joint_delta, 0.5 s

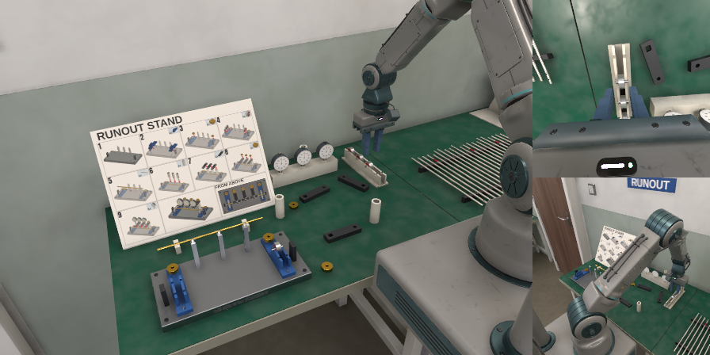R joints 21 46 19 99 -22 38 9, 590 -65 91, 1 0 -100, -2 100 0, 26. Torso joints 558. Base. Camera -246 560 668, 79 -28 -55, -37 -93 -6

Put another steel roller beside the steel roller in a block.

R486538482496489464509500
